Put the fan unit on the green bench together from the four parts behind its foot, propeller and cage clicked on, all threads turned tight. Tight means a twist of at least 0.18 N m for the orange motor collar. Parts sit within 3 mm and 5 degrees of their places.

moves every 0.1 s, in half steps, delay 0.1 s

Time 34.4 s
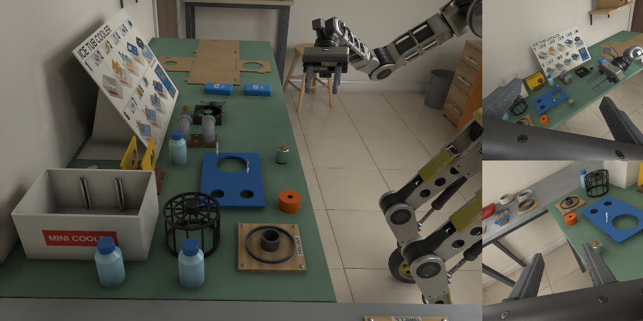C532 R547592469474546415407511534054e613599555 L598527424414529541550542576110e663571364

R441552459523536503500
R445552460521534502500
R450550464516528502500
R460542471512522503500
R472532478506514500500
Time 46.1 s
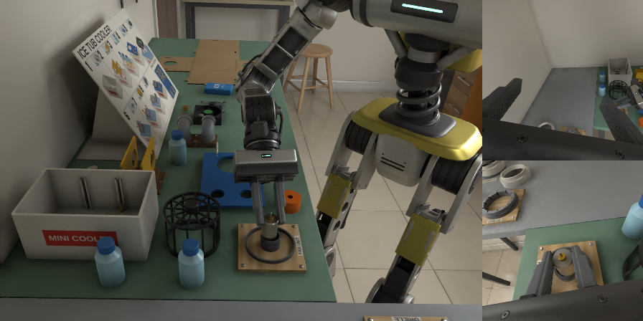C532 R516613378510559420401499487026e511595493 L592510351410529466480542589110e681553356

R500486500
hold
hold
hold
R504508499
R507518497
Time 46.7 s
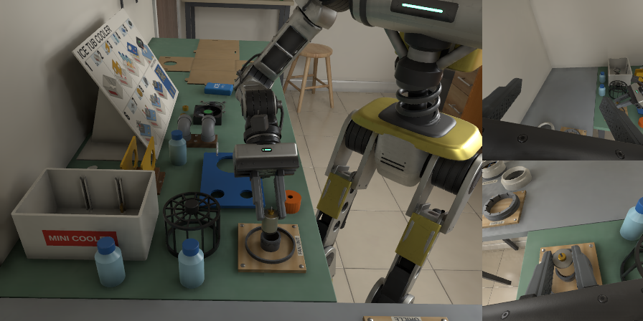C532 R516610378510559420401499487026e511595492 L592510351410529466480542589110e681553356

R506526498
R502528499
R500528500
R500524500
R500516500
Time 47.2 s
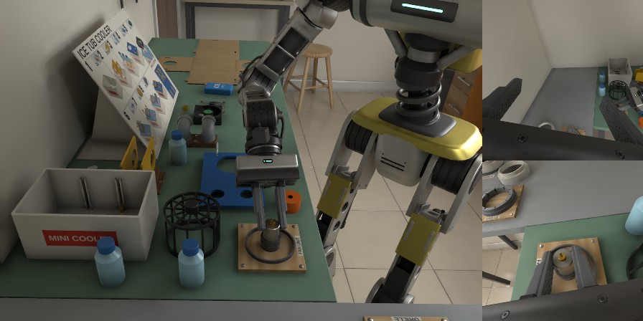C532 R517617378510559420401499487026e513596493 L592510351410529466480542589110e681553356

R500510500
hold
hold
R500502500500500500522
hold
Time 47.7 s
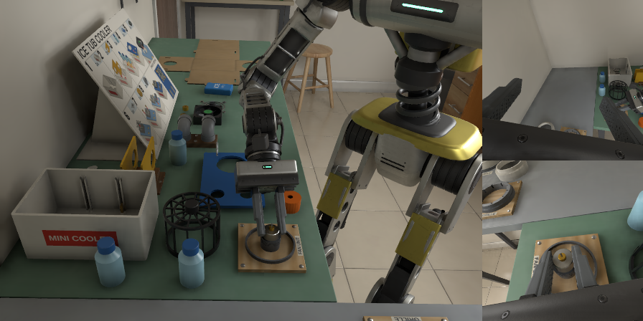C532 R517619377510559420401499487029e513597493 L592510351410529466480542589110e681553356

hold
hold
R500496500
R501484508500498500500
R501468519500496500500
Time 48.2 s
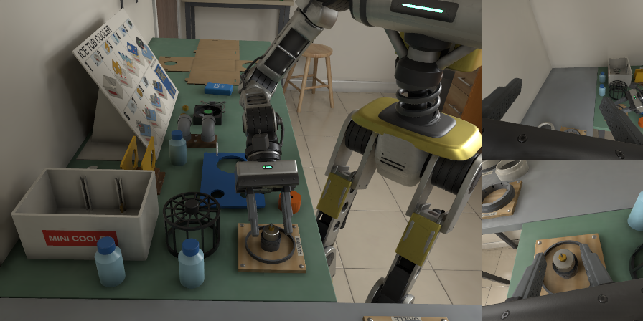C532 R517618378511559420401499486048e513596494 L592510351410529466480542589110e681553356

R506460541504490500500
R510458563507484501508
R516466582508476503500
R519476591510472503510e469452573
R523486594510470503500
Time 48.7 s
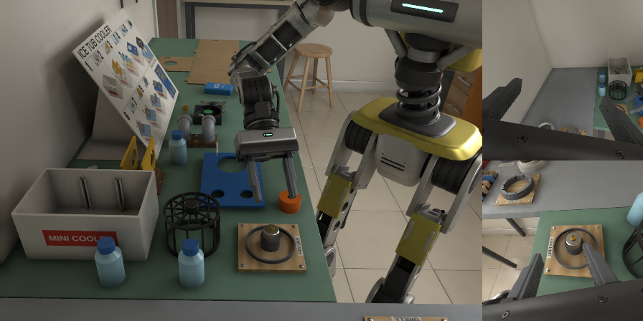C532 R520608395522564426404499471066e505587507 L592510351410529466480542589110e681553356

R522494592510470503500
R521504580510474503500
R520512561509478501500
R516518535506484500500
R510520513
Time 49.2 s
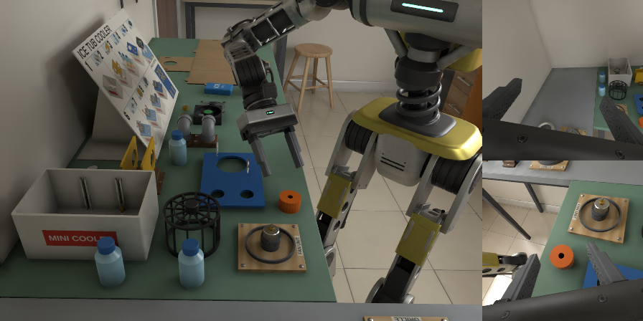C532 R526610413536569437413500451066e501576520 L592510351410529466480542589110e681553356

R505514502
R503506501500498500500
hold
hold
R505514491
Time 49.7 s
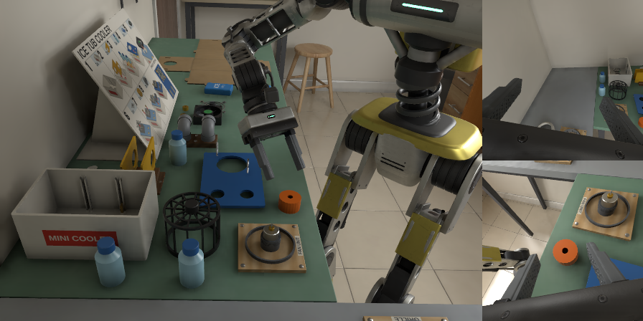C532 R526611414537569438414500449066e502576520 L592510351410529466480542589110e681553356

R509530484500502500500
R511538478
R511540478
R510536481
R507528486
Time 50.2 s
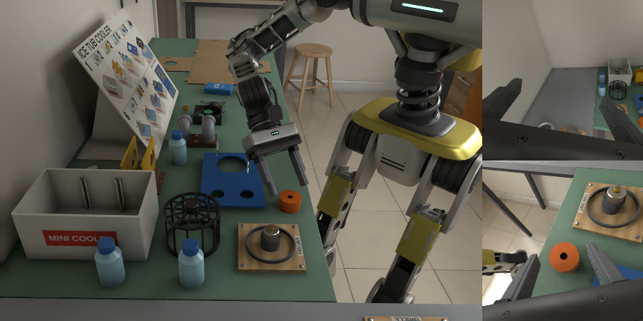C532 R529621409536569438413500450066e505583515 L592510351410529466480542589110e681553356

R505520491
R504514494
hold
hold
R500500500501500502473
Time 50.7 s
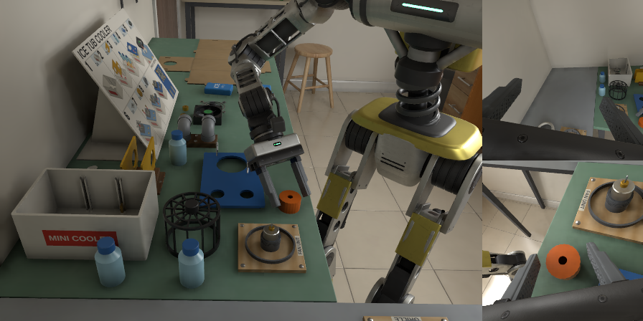C532 R530624407536569438413500450066e506585514 L592510351410529466480542589110e681553356

hold
R500500500500500500500
hold
hold
R500500500500500500493
hold
R500500500500500500504
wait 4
R499478498500502500500
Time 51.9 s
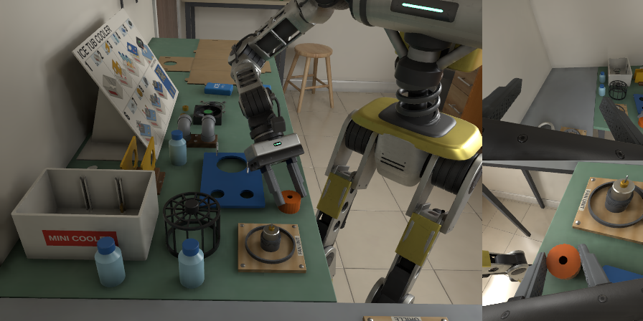C532 R530624407536570438413500450044e506585514 L592510351410529466480542589110e681553356

R497452493500504500500
R488428477500510500500
R481420458500520500500
R475434439500530500500
R470456426500536500500
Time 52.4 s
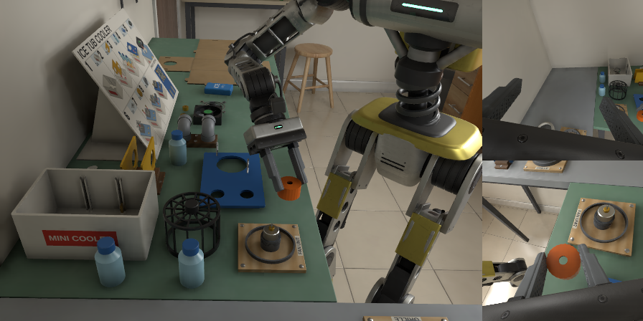C532 R527609401529570434408500460044e504586505 L592510351410529466480542589110e681553356

R469476422500538500500
R468488425500538500500
R471496432498534501500
R475502443498530501500
R482510460500520500500
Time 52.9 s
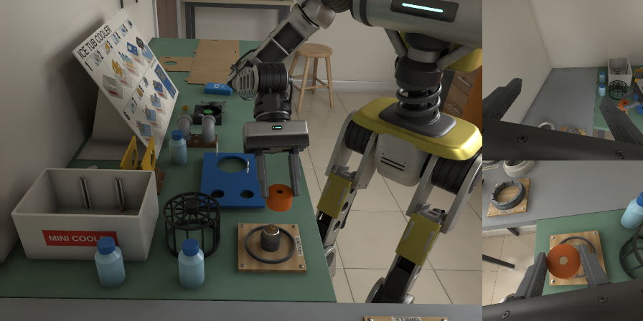C532 R519604382506570428400500492044e508593486 L592510351410529466480542589110e681553356

R488514477500512500500
R496510489
hold
hold
R501500502500500500500
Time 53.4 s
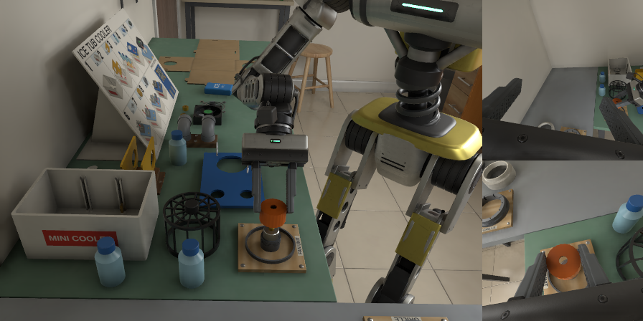C532 R517606377500570428400500500044e510594483 L592510351410529466480542589110e681553356

R501502502
R500512500
R498522501
R498532501
R500536500
R500532500
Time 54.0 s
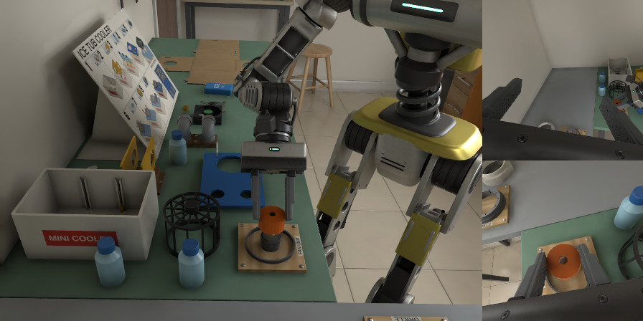C532 R517612377500570428400500500044e511595485 L592510351410529466480542589110e681553356

R500526500
R500518500
R500512500
R500506500
hold
